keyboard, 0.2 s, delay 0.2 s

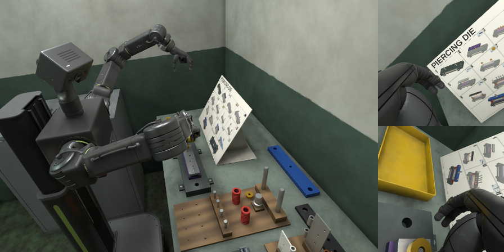R -47 611 814, 0 100 0, 37 0 93, 57, tips 17 -5 104, 20 65 105, 5 65 105, -9 34 56, -18 33 50. L -63 345 1077, 0 100 0, -98 0 -19, 65, tips 13 0 104, 20 -78 105, 5 -78 105, -8 -34 56, -18 -33 50. Base. Camera 680, -5 54 84, 100 9 0

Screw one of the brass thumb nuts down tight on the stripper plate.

R> a13 f1 s9 q1 x37 thumb -1 4 -2
